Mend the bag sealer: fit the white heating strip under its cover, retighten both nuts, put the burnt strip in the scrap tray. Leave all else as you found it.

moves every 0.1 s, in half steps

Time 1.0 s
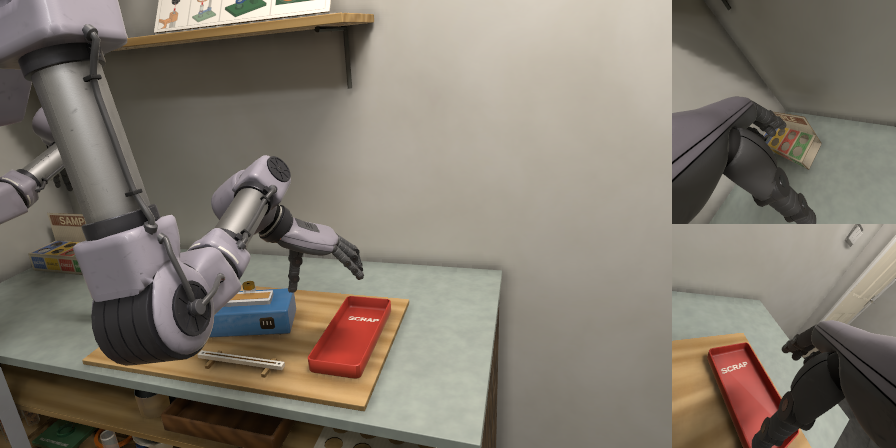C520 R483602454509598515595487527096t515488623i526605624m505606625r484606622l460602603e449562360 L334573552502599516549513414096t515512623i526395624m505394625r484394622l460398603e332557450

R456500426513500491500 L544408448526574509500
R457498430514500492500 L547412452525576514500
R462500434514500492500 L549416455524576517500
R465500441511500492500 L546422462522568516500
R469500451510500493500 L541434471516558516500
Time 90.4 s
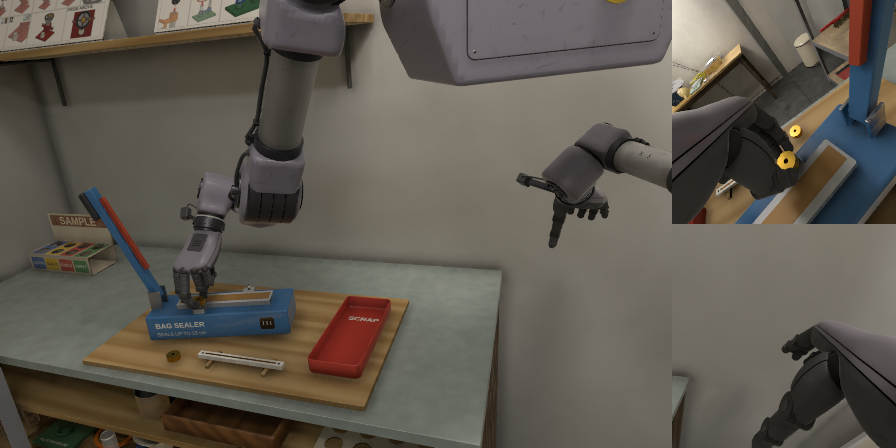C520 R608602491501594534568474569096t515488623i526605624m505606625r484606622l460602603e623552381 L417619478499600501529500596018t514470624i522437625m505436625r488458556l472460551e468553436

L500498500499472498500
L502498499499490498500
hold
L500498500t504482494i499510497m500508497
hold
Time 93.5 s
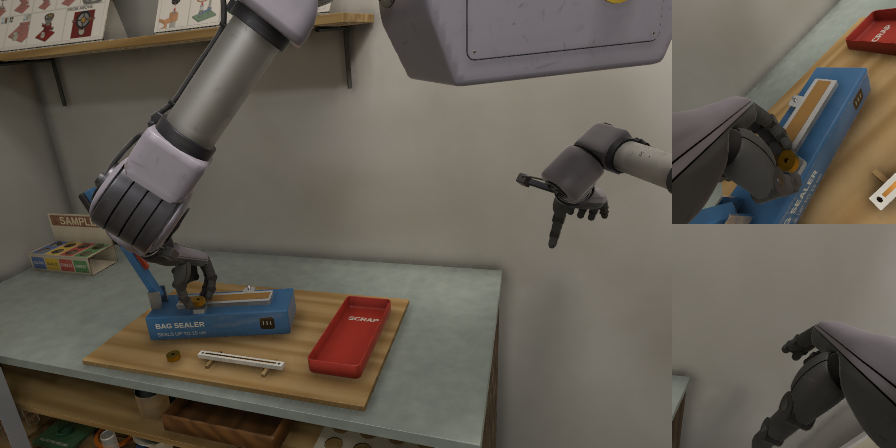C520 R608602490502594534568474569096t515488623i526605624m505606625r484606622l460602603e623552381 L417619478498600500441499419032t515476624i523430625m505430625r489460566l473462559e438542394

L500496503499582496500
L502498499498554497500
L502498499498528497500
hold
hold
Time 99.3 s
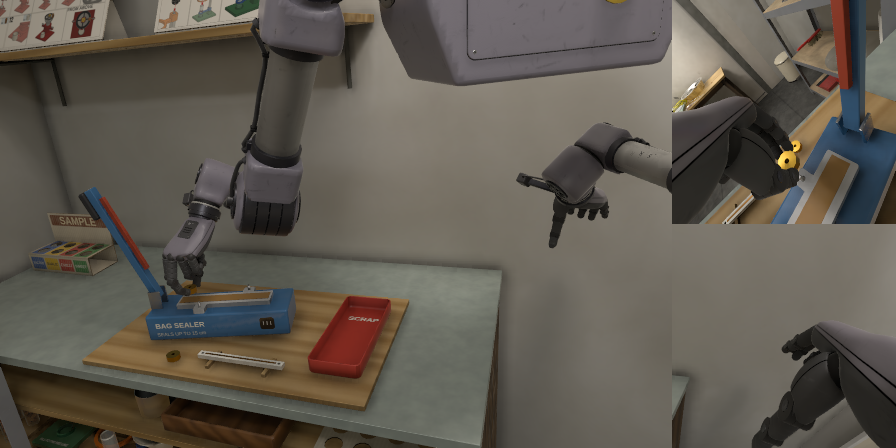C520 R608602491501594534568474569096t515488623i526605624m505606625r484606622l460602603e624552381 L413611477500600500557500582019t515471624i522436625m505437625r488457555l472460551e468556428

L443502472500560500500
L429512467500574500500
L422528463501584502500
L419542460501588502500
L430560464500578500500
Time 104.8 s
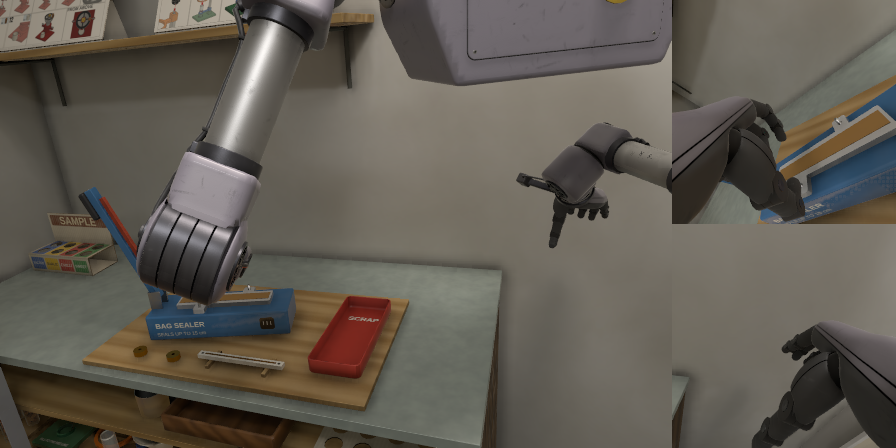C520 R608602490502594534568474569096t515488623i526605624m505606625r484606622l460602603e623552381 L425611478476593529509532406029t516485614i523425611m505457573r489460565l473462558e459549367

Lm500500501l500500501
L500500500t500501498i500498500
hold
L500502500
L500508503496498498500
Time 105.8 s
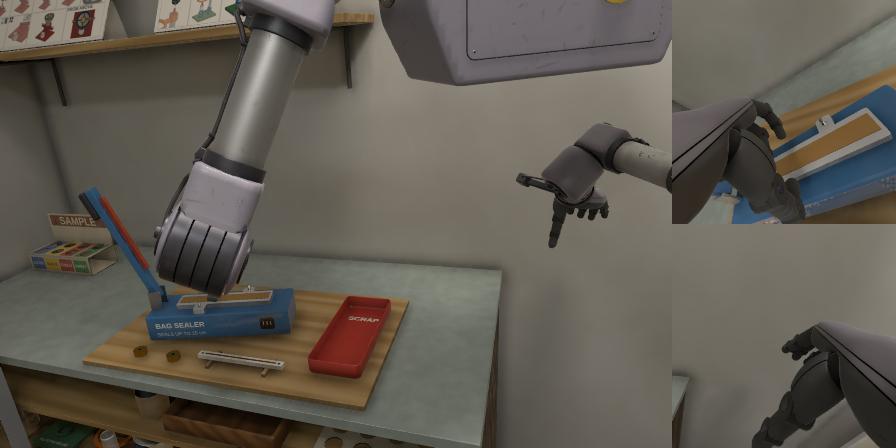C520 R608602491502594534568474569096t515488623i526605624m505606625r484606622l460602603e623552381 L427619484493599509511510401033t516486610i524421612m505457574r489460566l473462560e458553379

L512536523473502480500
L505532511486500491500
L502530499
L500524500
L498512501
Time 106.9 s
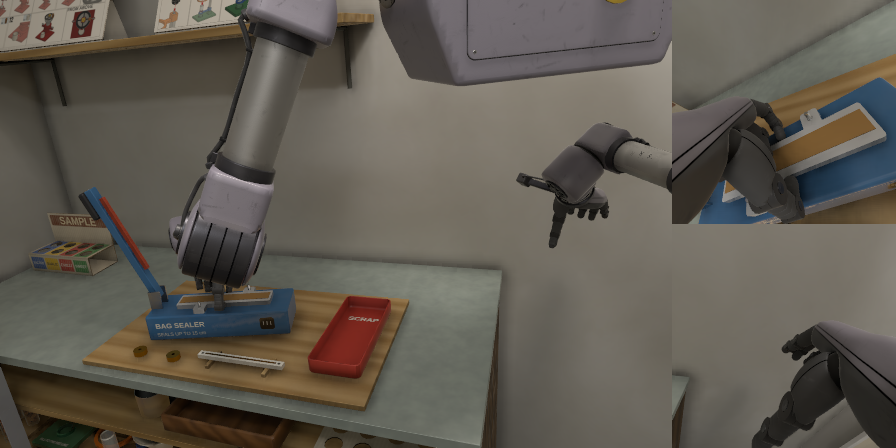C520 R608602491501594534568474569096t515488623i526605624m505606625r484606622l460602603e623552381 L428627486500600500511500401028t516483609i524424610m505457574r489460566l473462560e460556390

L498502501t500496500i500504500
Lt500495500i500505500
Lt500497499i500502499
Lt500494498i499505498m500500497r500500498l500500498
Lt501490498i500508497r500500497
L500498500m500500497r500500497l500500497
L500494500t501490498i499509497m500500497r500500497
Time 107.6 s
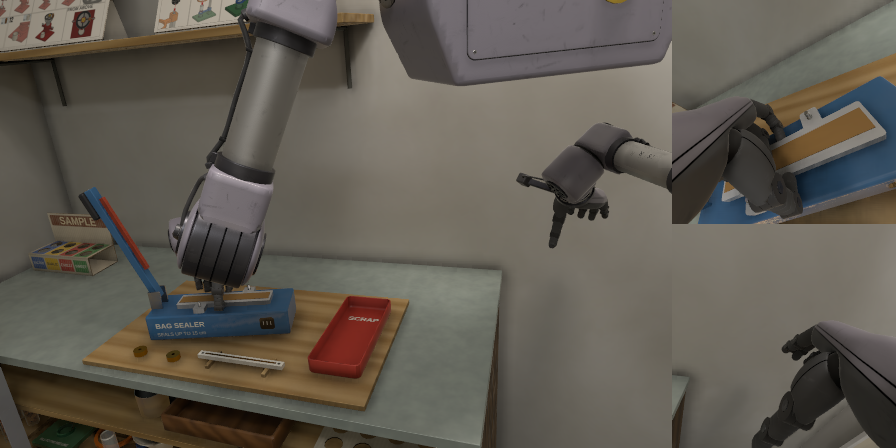C520 R608602490501594534568474569096t515488623i526605624m505606625r484606622l460602603e623552381 L428627486500600500511500401024t515480608i523427609m505457571r489460563l473462557e460556390

L500488500m500500497r500500497l500500498
L500484500m500500497r500500497l500500498
L498478501m500500497r500500497l500500498
L498472501
L500470500m500500497r500499497l500499498
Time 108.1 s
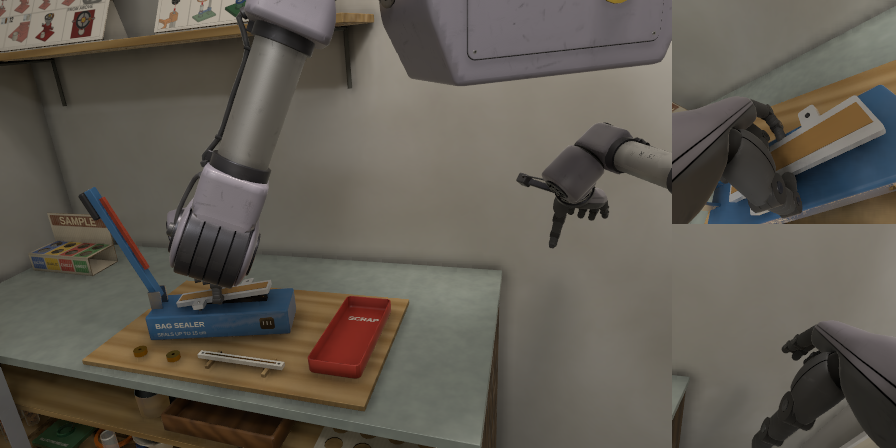C520 R608602490501594534568474569096t515488623i526605624m505606625r484606622l460602603e624552381 L428622486500600500511500401023t515480609i523427609m505456567r489460559l473462554e458555388

L500472500
L500482500
Lm500499498r500499499l500499498
hold
hold
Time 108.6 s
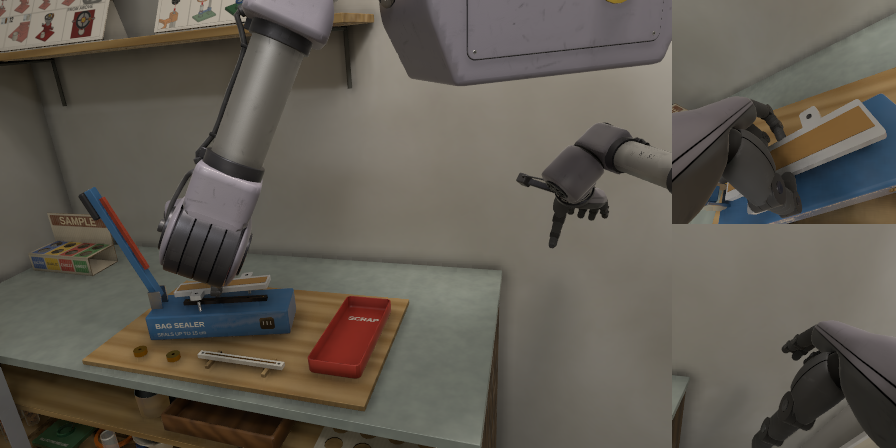C520 R608602490502594534568474569096t515488623i526605624m505606625r484606622l460602603e624552381 L428619486500600500511500401024t515480608i523427609m505456563r488458556l472461551e456554387

L500490507
L502480516501502502500
L506476543502510503500
L511484566501516504500
L515502593501522504500
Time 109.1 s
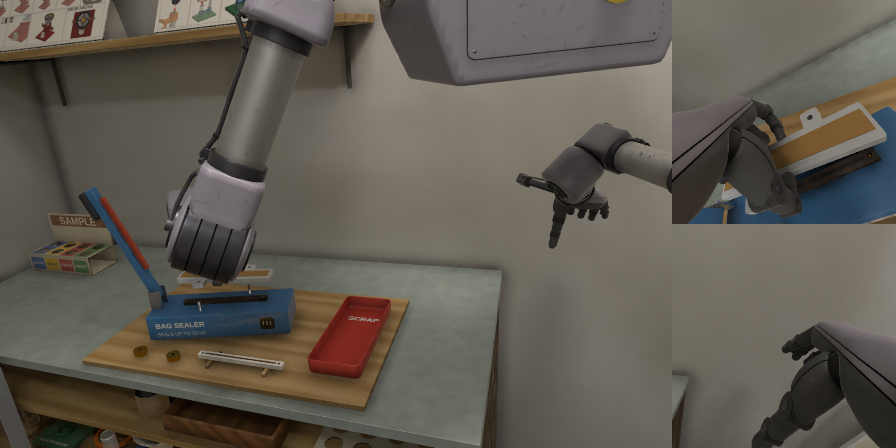C520 R608602490502594534568474569096t515488623i526605624m505606625r484606622l460602603e623552381 L429615493498600501505501400024t515480608i523427609m505455563r488458556l472461551e458556394

L516524604501524504500
L517552599501524504500
L514572584501520504500
L511584556500514503500
L506586535500508503500
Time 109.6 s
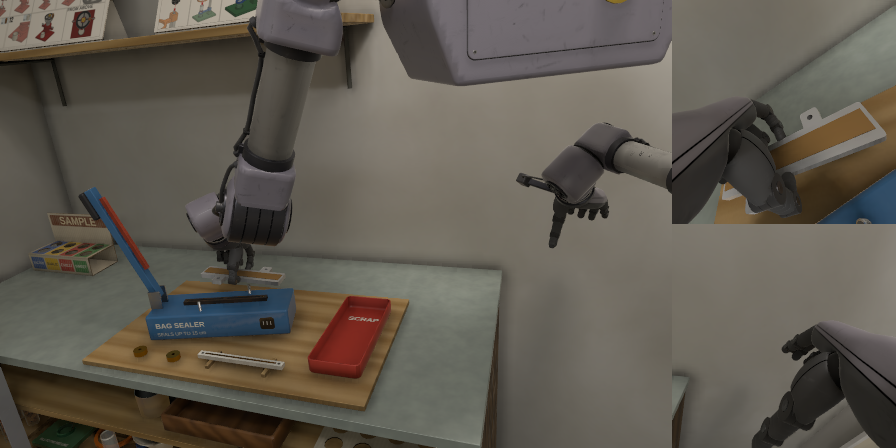C520 R608602491502594534568474569096t515488623i526605624m505606625r484606622l460602603e623552381 L432629516496600502486501401024t515480608i523427609m505455563r488458556l472461551e466557424

L502570513500504503500
L501552504
L499534498
L499522498
L499512498
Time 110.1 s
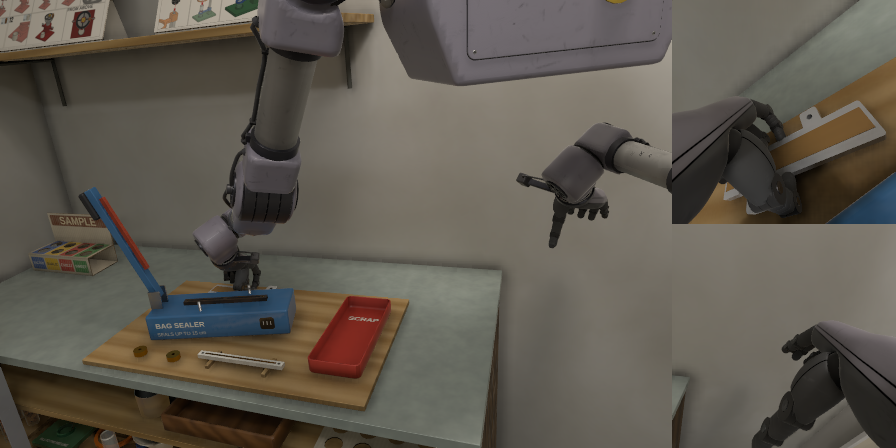C520 R608602491502594534568474569096t515488623i526605624m505606625r484606622l460602603e623552381 L433642518495600501485501401024t515480608i523427609m505455563r488458556l472461551e467553434

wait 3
Lt501495499i499505499
L500500500t500501500i500501500
Li500499500
L500496500
L500490500t500501500i500499500
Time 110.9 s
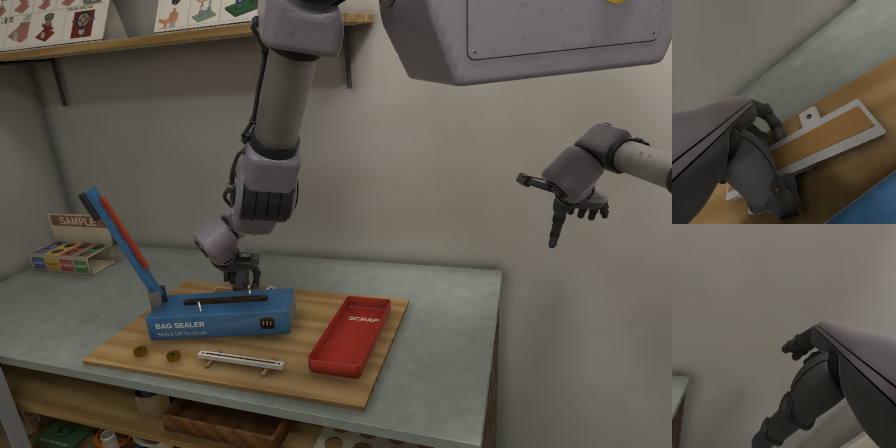C520 R608602491501594534568474569096t515488623i526605624m505606625r484606622l460602603e623552381 L433641518495600501485501401026t515481608i523425610m505455563r488458556l472461551e467553435

L500478500i500499500
L499460498t500504501i500496502
L499442496i500497501m500501504r500501504l500501503
L497424485504496502500t501502501i500498501m500501507r500501505l500501504
L495414469507492503500m500501507r500501505l500501505
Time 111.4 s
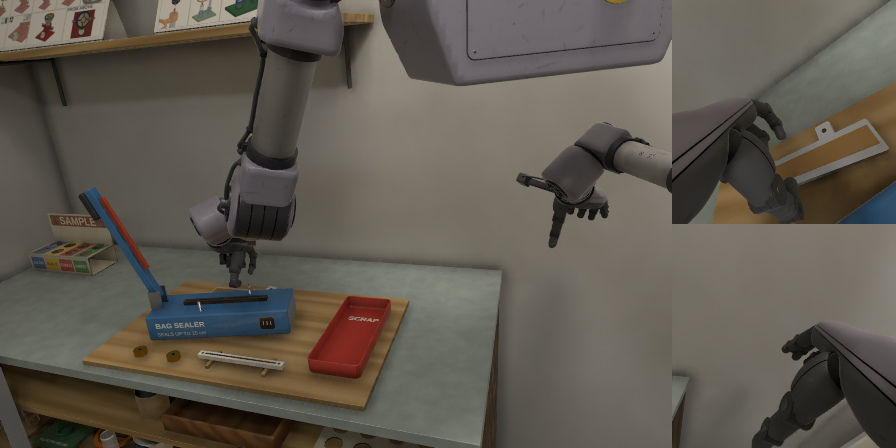C520 R608602491501594534568474569096t515488623i526605624m505606625r484606622l460602603e624552381 L432627516493600503487502401031t515485610i524422611m505457568r488459560l473462554e467557425

L490420445511488505500m500500506r500501506l500501505
L487426428516484508500m500500504l500501504
L487442413519480509500m500500503r500500503
L485456404521478509500
L484472398524478510500r500500501
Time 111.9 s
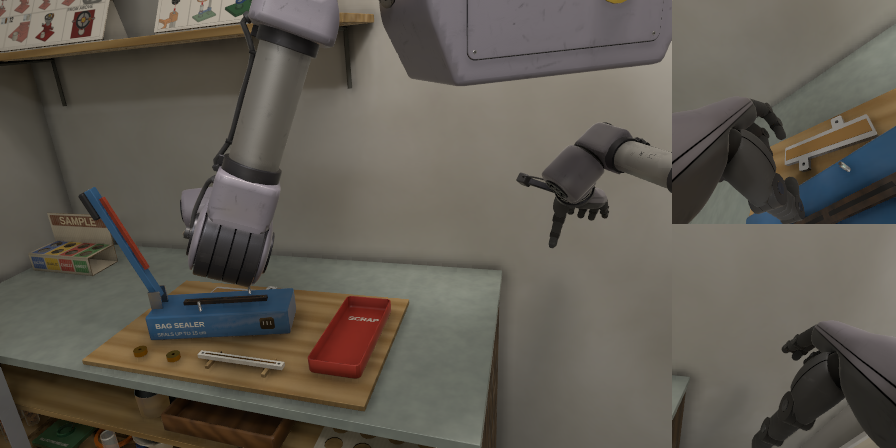C520 R608602491501594534568474569096t515488623i526605624m505606625r484606622l460602603e624552381 L428611496484597516502517401031t515485610i524422611m505457574r489460565l473463559e462558393

L484484398524478510500
L486498412522480506500
L487506428519484506500
L492514451512490503500
L497516472508496501500
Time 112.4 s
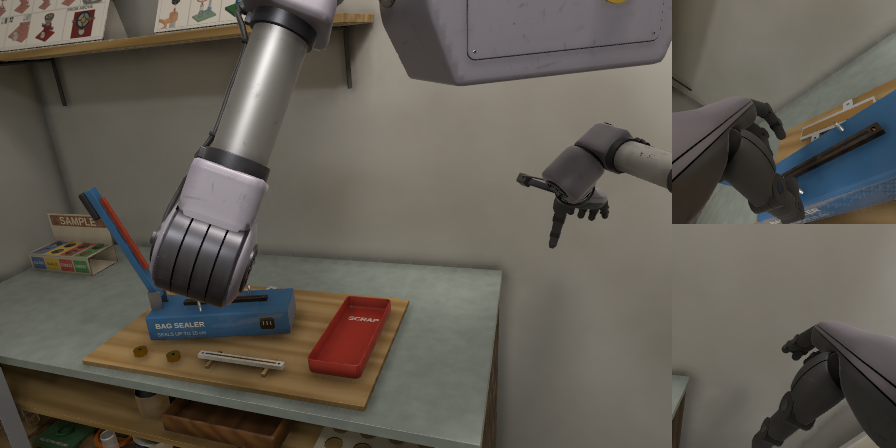C520 R608602490501594534568474569096t515488623i526605624m505606625r484606622l460602603e624552381 L425611479477593528514532406031t515485610i524422611m505457574r489460566l473463559e461551369

L499512488
hold
hold
hold
L498506504496498498500t500499499i500502499
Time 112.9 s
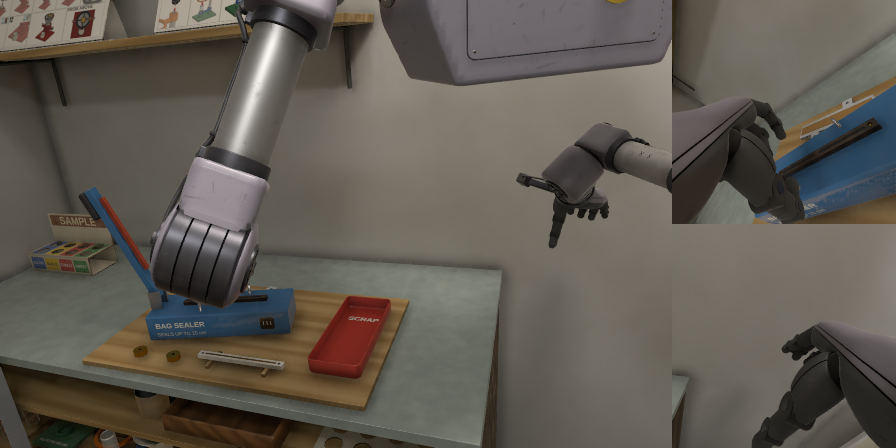C520 R608602490501594534568474569096t515488623i526605624m505606625r484606622l460602603e623552381 L425612478477593529514533407031t515485610i524422611m505457574r489460566l473463559e462550368

L497514510491498494500t500495499i499505499
L499520523482498486500t500492499i499508499
L505526534471500477500t500490499
L509530540465502471500t500496500i499506500
L511534539465502471500t500499500i499505500
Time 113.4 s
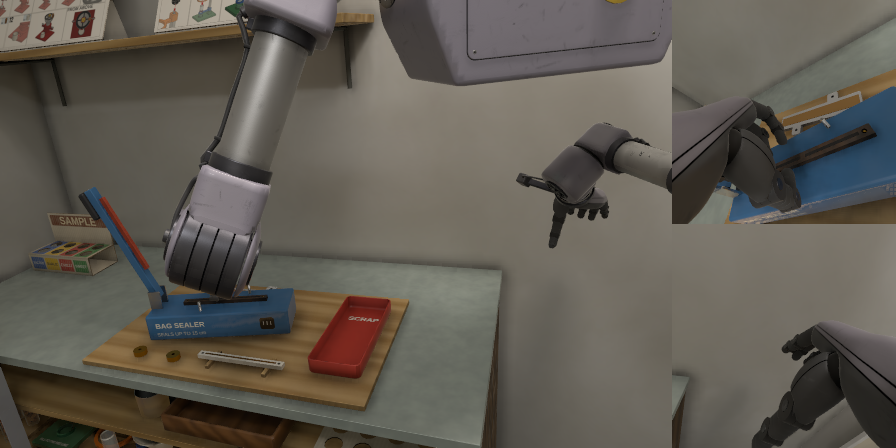C520 R608602491502594534568474569096t515488623i526605624m505606625r484606622l460602603e623552381 L427619484493599508518509402017t515476609i523431610m505457574r489460566l473463559e461554379

L508534524475500479500t501500500
L505532511487500489500t500499500
L503530500t500497500
L500524500t500499500i500502499
Li500500499
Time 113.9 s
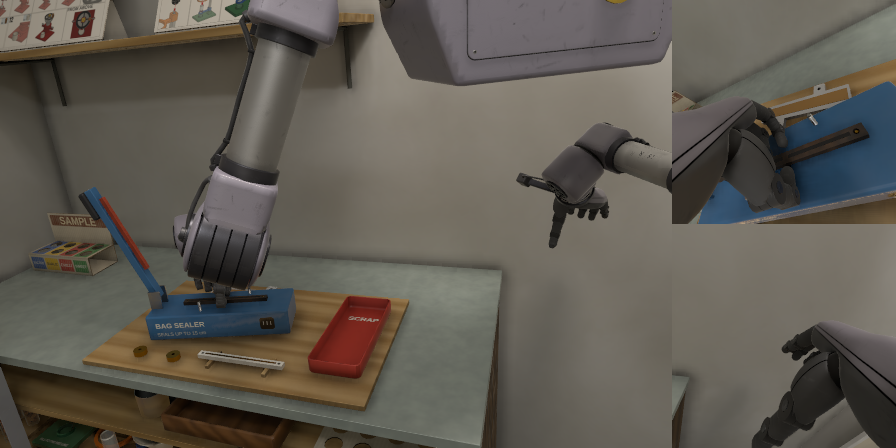C520 R608602490502594534568474569096t515488623i526605624m505606625r484606622l460602603e623552381 L428627486500600500518500402013t516474609i523435609m505457574r489460566l473463559e462557390

Lt500499500
L500500500
hold
Lt500499500i500501501
Lt500495500i500504501
L498502501
Li500505500
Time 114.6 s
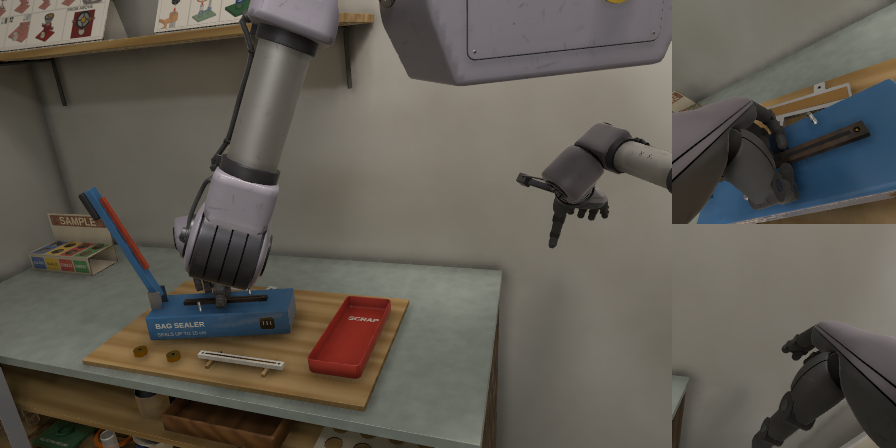C520 R608602490501594534568474569096t515488623i526605624m505606625r484606622l460602603e623552381 L428627486500600500518500402007t516469609i522438610m505457574r489460566l473463559e462557390

Lt500498500i500506500
Lt500498500i500505500
Lt500498500i500506500
Lt500500499i500502499
L500500500498500501500t500497498i500503497m500500499r500500499l500500499
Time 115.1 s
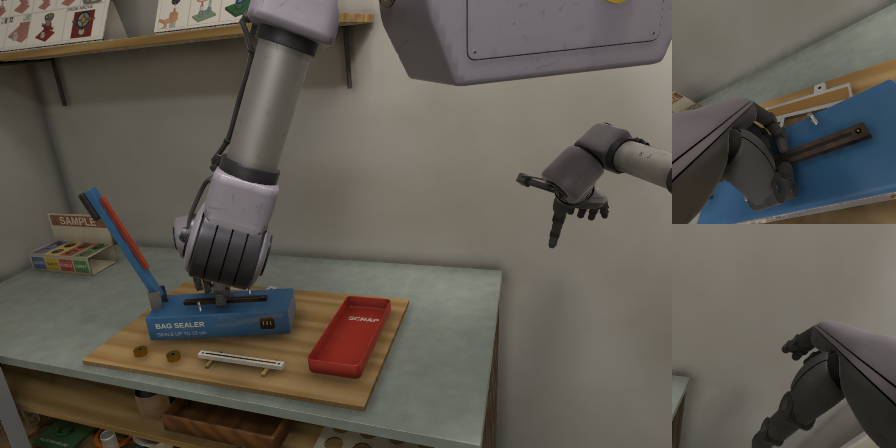C520 R608602491501594534568474569096t515488623i526605624m505606625r484606622l460602603e623552381 L428627486500600500518500402004t516469609i522443610m505457574r489460566l473463559e462557390

Lt501494497i500505496m500500497r500500497l500500497
Lt501493497i500506496
L500498500t501492497i499507497m500500497r500500497l500500498
L500494500m500500497r500500497l500500498
L500490500m500500497l500500498
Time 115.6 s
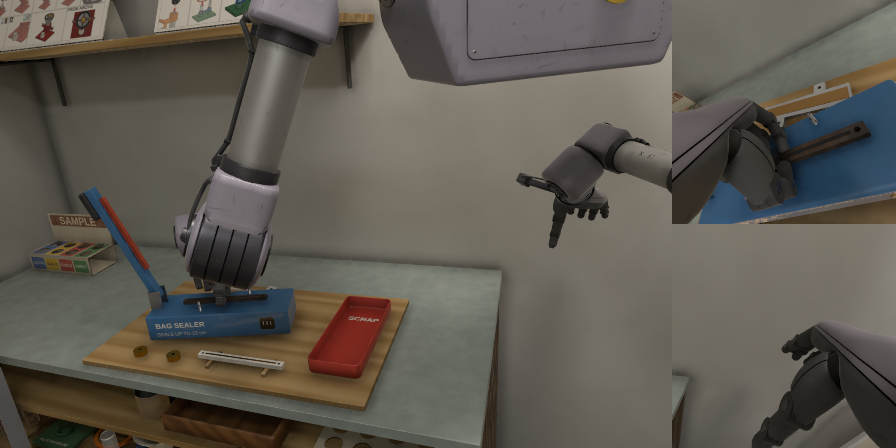C520 R608602490501594534568474569096t515488623i526605624m505606625r484606622l460602603e623552381 L428626486500600499518499402002t515467608i522443610m505457569r489460561l473463555e462557390

L500486500i499508496m500500497r500500497l500500498
L500482500
L500480500m500500497r500499497l500499498
L500478500
L500480500m500500497r500499498
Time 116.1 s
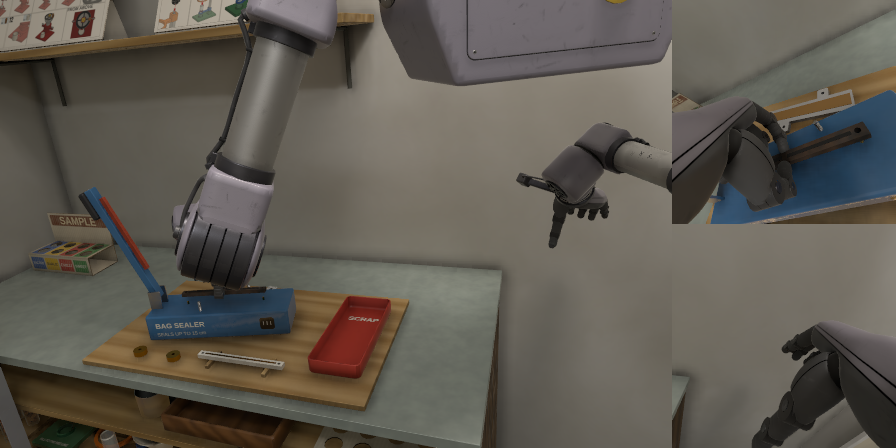C520 R608602490501594534568474569096t515488623i526605624m505606625r484606622l460602603e624552381 L428621486499600499518500402002t515467608i522444610m505457565r488459557l473462552e460556389

L500488500
Lm500499498r500499499l500499499
hold
hold
L506492498500504500500
L515484494500510500500m500499500r500499499l500499499
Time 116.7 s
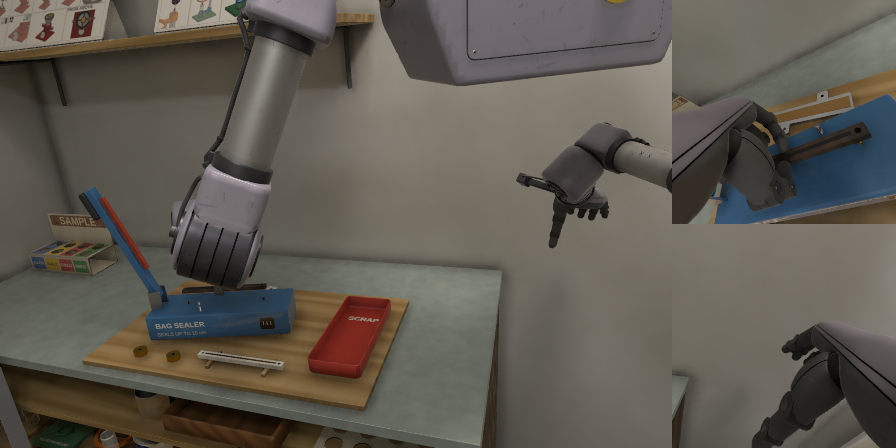C520 R608602491501594534568474569096t515488623i526605624m505606625r484606622l460602603e624552381 L429620486499600499517499401003t515467608i522444610m505456563r488458556l472461551e459556388

L532482487500522500500
L555482480500534500500
L578484471499548498500
L594488467500558497500
L602492464500566497500
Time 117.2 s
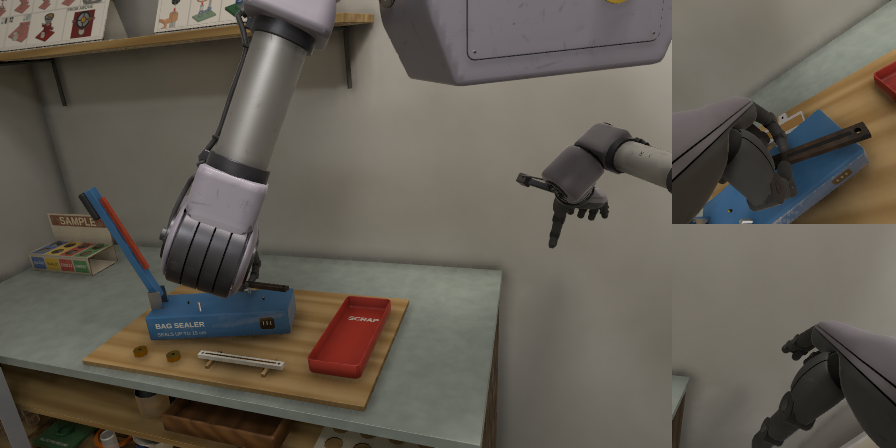C520 R608602490501594534568474569096t515488623i526605624m505606625r484606622l460602603e623552381 L446616479499600500479500402003t515467608i522444610m505455563r488457555l472460550e460554380

L608494462499568498500
L611498462499570498500
L611502462500570497500
L610506461500570497500
L607508460499568498500
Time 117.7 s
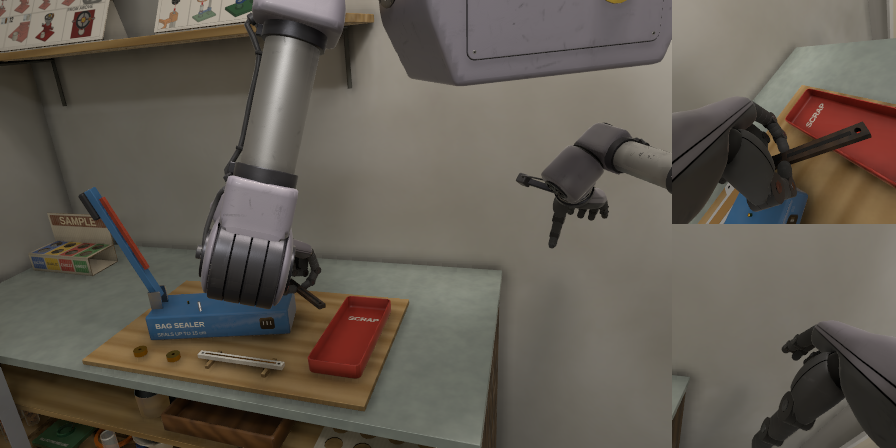C520 R608602490502594534568474569096t515488623i526605624m505606625r484606622l460602603e623552381 L473616469499600501427500432003t515467608i522444610m505455563r488457555l472460550e470557377

L606512463499566498500
L603516465499564498500
L589520470499556498500
L568522475499544498500
L544524486497528500500
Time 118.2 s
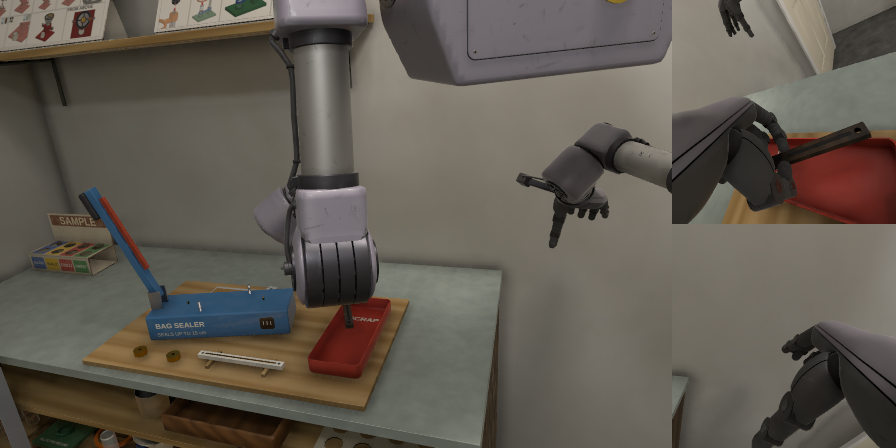C520 R608602491502594534568474569096t515488623i526605624m505606625r484606622l460602603e623552381 L495621462500600501404500473003t515467608i522444610m505455563r488457555l472460550e493563382

L523522491497516500500
L510514497
L502504499
hold
hold
L498506504
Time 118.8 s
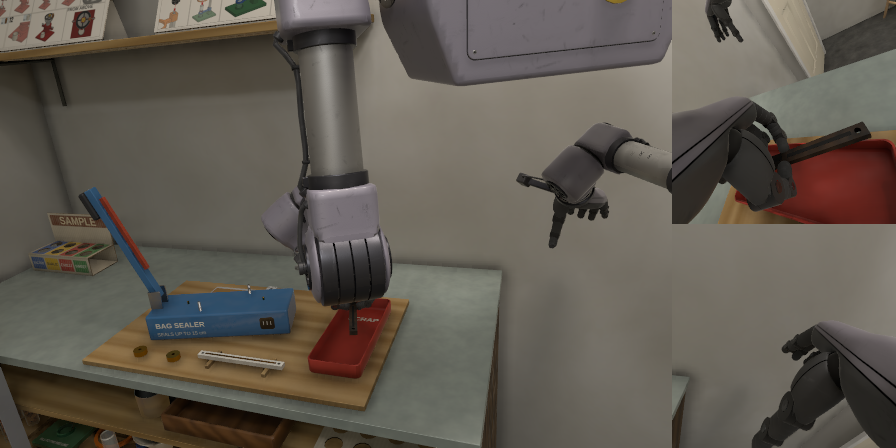C520 R608602490501594534568474569096t515488623i526605624m505606625r484606622l460602603e623552381 L497623461500600500403500477003t515467608i522444610m505455563r488457555l472460550e497563384

L496516508
L494530516
L494542522
L494548519
L495548511
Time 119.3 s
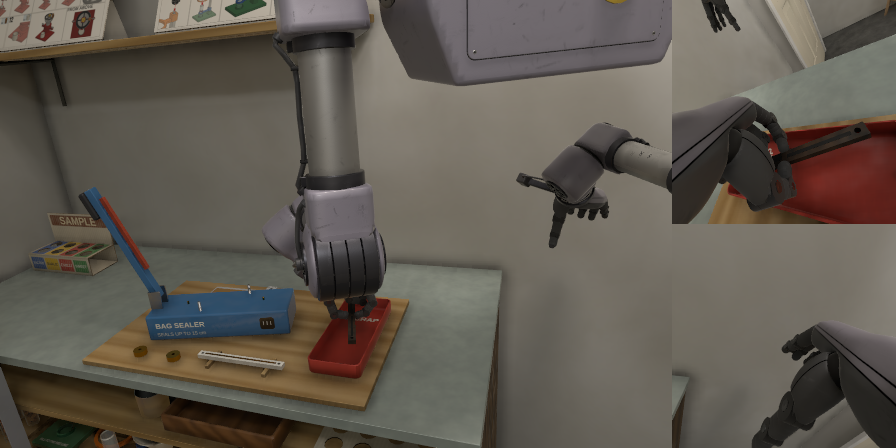C520 R608602491502594534568474569096t515488623i526605624m505606625r484606622l460602603e623552381 L496631465500600500403500477003t515467608i522444610m505455563r488457555l472460550e496564389

L498546504
L500540503
L500530500
L500522500
L500510500
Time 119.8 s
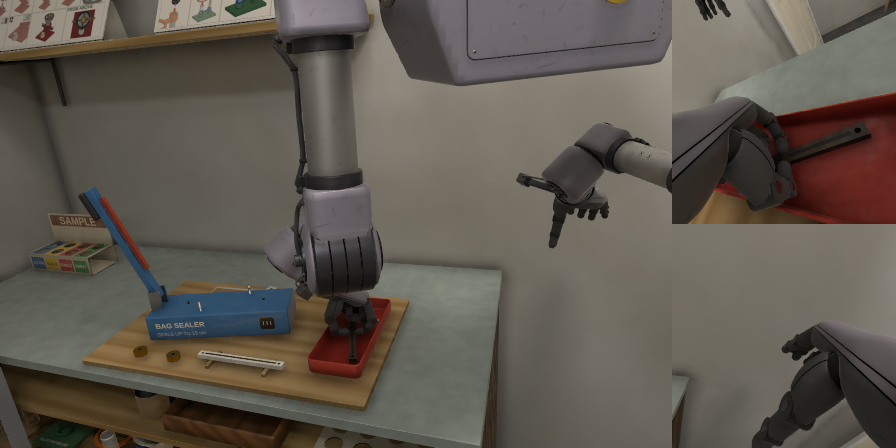C520 R608602490501594534568474569096t515488623i526605624m505606625r484606622l460602603e623552381 L495641465500600500403500477003t515467608i522444610m505455563r488457555l472460550e495564393

hold
hold
hold
Lt501497499i500504498
L500498500t500501500i500501500
Li500499500
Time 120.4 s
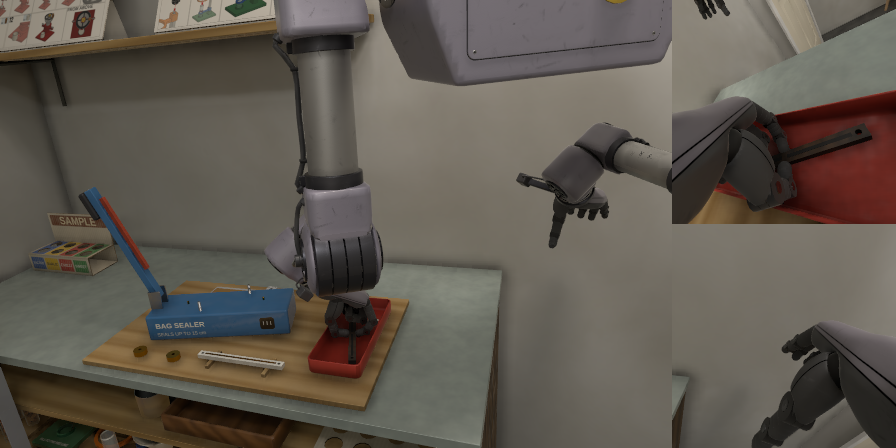C520 R608602490501594534568474569096t515488623i526605624m505606625r484606622l460602603e623552381 L495641465500600500403500477004t515468608i522443610m505455563r488457555l472460550e495564393

L500496500
L500486500t500501500i500499500
L500474500i500499500
L500456500t500505500i500495500
L493442497500498500500t500503500i500494500m500501504r500502504l500501503
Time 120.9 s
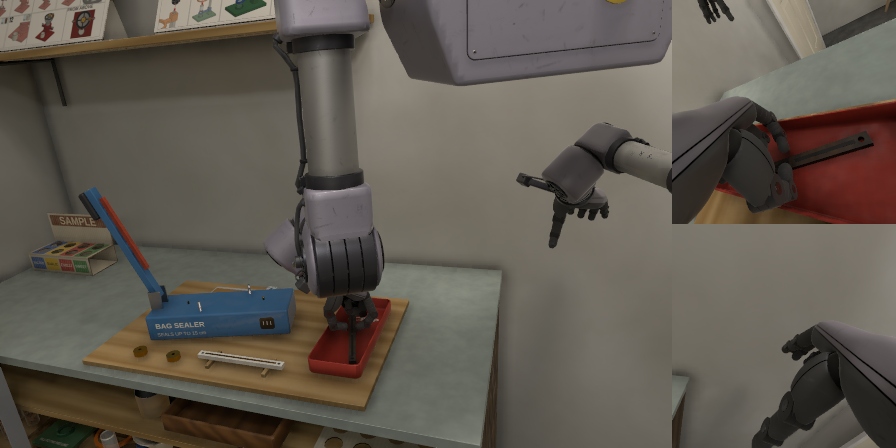C520 R608602491501594534568474569096t515488623i526605624m505606625r484606622l460602603e624552381 L495635465500600500403500477008t515471608i522441610m505455563r488457555l472460550e496564391

L474438491501486502500t500501500i500496499m500502507r500503506l500501504
L449442485504470502500t500499500m500502507r500502508l500501504
L421454473505454504500m500500506l500501505
L402464467505442504500m500500505r500500504l500501504
L391476465508436504500l500501504
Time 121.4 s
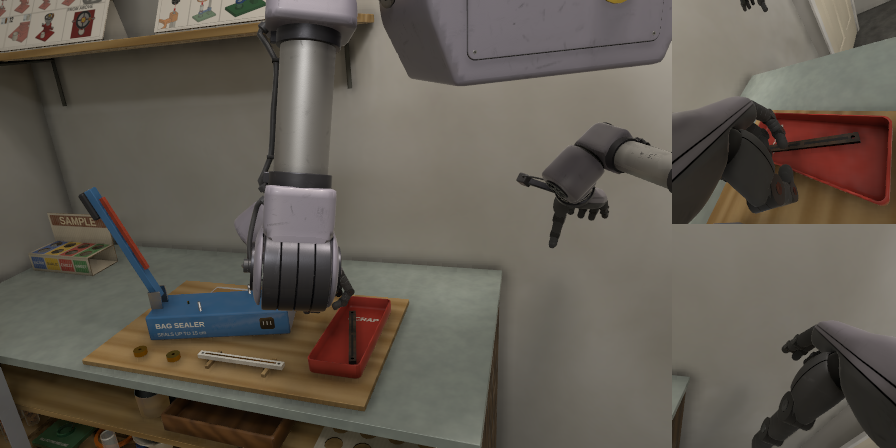C520 R608602490501594534568474569096t515488623i526605624m505606625r484606622l460602603e624552381 L481622461497600502413498450010t515471608i522437609m505457572r489460564l473462557e480559374

L388484465510432503500
L390490463510432503500r500500501
L387496463511432505500
L387502466512432503500
L389508466514434502500
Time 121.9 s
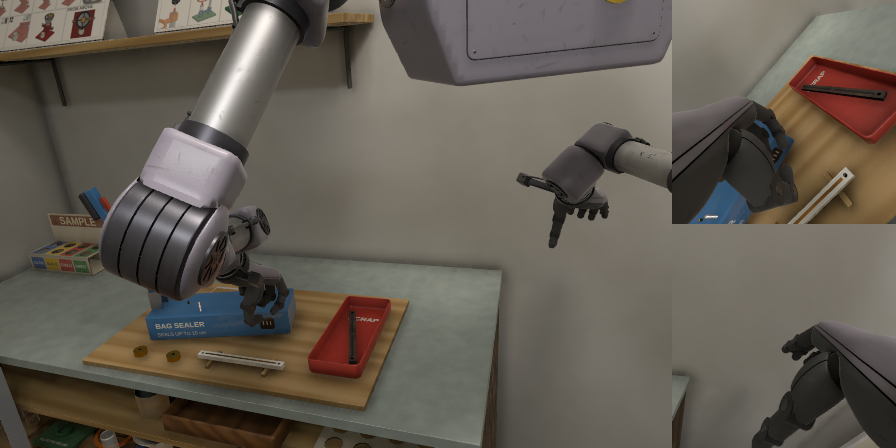C520 R608602490501594534568474569096t515488623i526605624m505606625r484606622l460602603e624552381 L453620452492599506456502410010t515471608i522437609m505457574r489460566l473462560e456539355

L403512469511442502500
L424516473510454503500
L448518483507468503500
L470520489504482502500
L488514497
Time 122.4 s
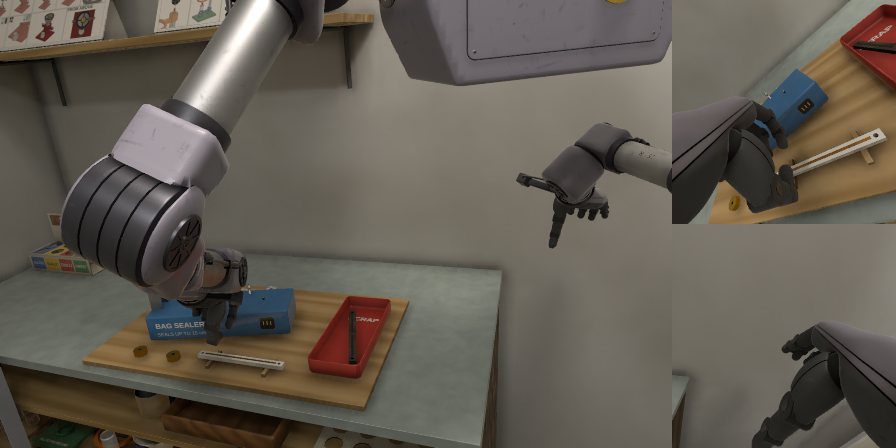C520 R608602490501594534568474569096t515488623i526605624m505606625r484606622l460602603e624552381 L436623447489599510490509401010t515471608i522437609m505457574r489460566l473462560e454535351

L496506498501498502500
hold
hold
L500512503499500498500t500501500i500498500
L504524505495500496500t500502500i500497500
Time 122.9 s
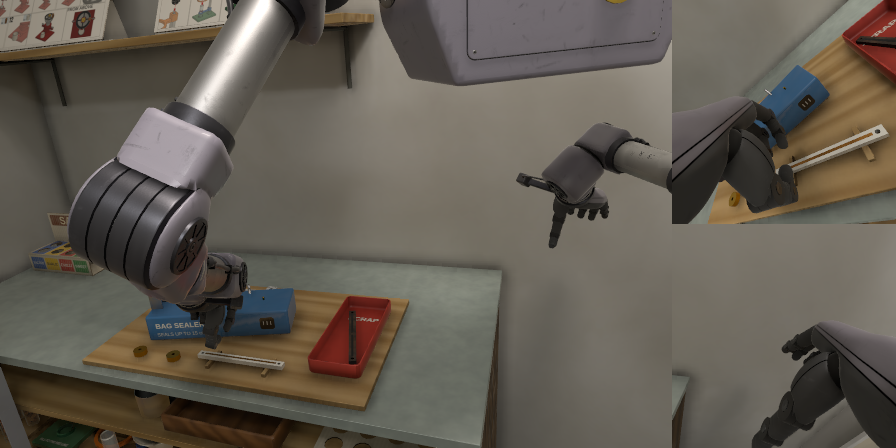C520 R608602490501594534568474569096t515488623i526605624m505606625r484606622l460602603e623552381 L435624447488599510491509401010t515472608i522436609m505457574r489460566l473462560e455536352

L515538514489500488500
L526548519484500482500
L523550518486500483500
L514546509490500490500
L507536503
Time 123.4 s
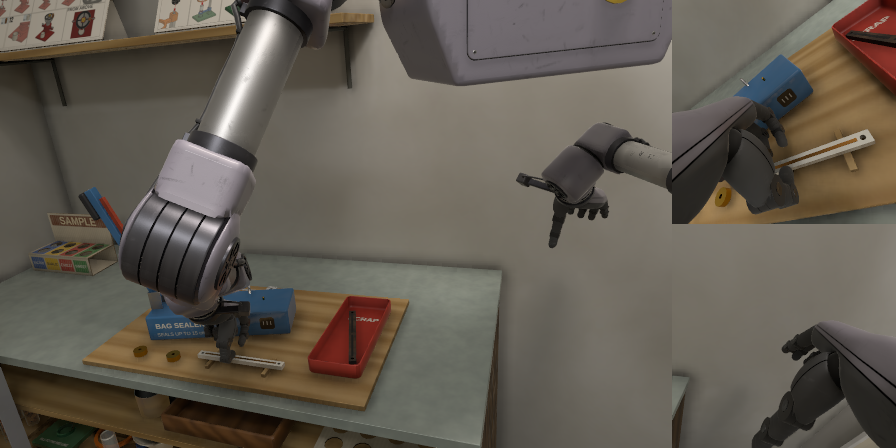C520 R608602491502594534568474569096t515488623i526605624m505606625r484606622l460602603e623552381 L440636450499600500491500400013t515473608i523434609m505457574r489460566l473462560e459545361

L503528500
L500516500
L500506500
hold
hold
Lt501496500i500503500
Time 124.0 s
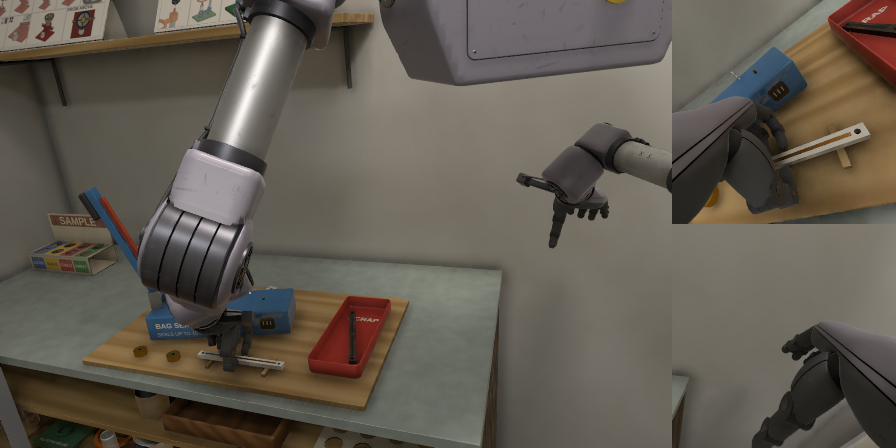C520 R608602490501594534568474569096t515488623i526605624m505606625r484606622l460602603e623552381 L440640450500600500491500400013t515473608i523434609m505457574r489460566l473462560e462547363

Lt501494500i500505500
hold
Li500505500
Li500505500
Lt500499500i500505500
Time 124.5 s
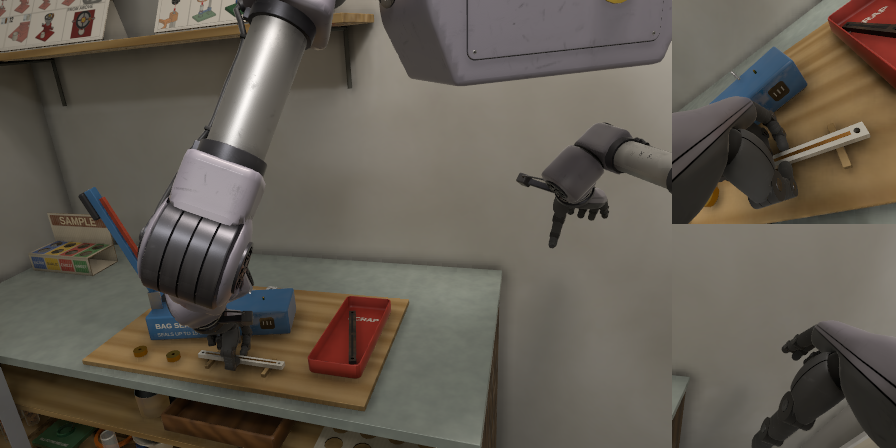C520 R608602490501594534568474569096t515488623i526605624m505606625r484606622l460602603e623552381 L440640450500600500491500400004t516467608i522441610m505457574r489460566l473462560e462547363

Lt500498500i500501500
Lt500499499i500502499
Lt501496497i500504497m500500497r500500497l500500498
Lt501494497i500507496
L500498500m500500497r500500497l500500497
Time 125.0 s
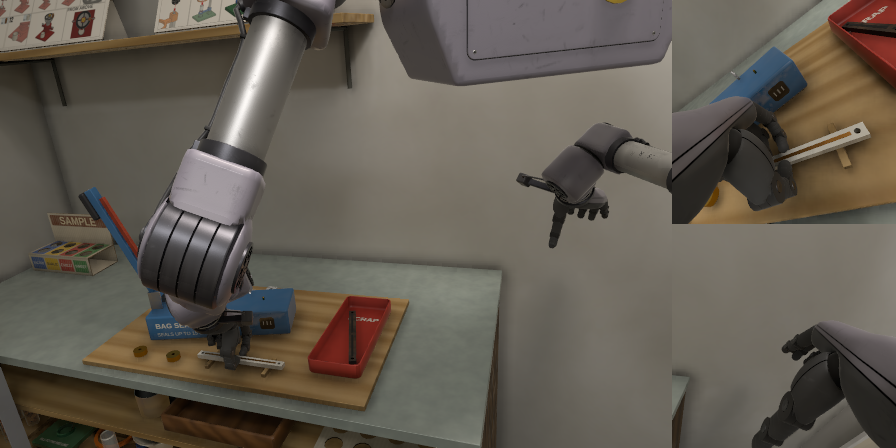C520 R608602490501594534568474569096t515488623i526605624m505606625r484606622l460602603e623552381 L440640450500600500491500400002t516467608i522443609m505457572r489460564l473462558e462547363

L500494500t500493498i499507497m500500497r500500497
L500490500m500500497l500500498
L500488500i500508496m500500497r500500497l500500498
L500486500t501492497m500500497r500499497l500500498
L500484500
